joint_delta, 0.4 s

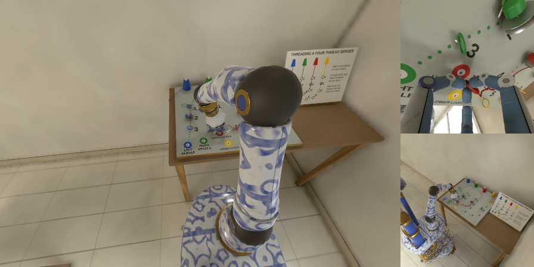R joints -4 17 9 113 -31 56 115, 469 -17 807, 5 -39 -92, 11 -91 39, 9, tips 0 -12 132, 12 5 132, -12 6 132. Torso joints 348. Base. Head -6 51. Camera 15 142 1366, 62 -7 -78, -11 -99 0

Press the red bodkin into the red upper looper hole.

R466517488502442520560497t500500500i497500498m502500499 B500500500 E501500
